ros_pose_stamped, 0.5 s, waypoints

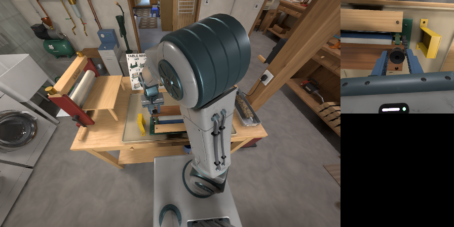R 399 207 215, 0 0 -100, -13 99 0, 37. Base. Camera -3 145 741, 59 -4 -81, -7 -100 0
pose: {position: {x: 0.3995, y: 0.2069, z: 0.2153}, orientation: {x: -0.066, y: 0.998, z: 0.000, w: 0.001}}
gripper: {position: 0.0368}
base: {forward: 0.0000, left: 0.0000, turn_left: 0.000}

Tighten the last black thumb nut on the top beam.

pose: {position: {x: 0.3993, y: 0.2065, z: 0.2154}, orientation: {x: -0.593, y: 0.805, z: 0.000, w: 0.001}}
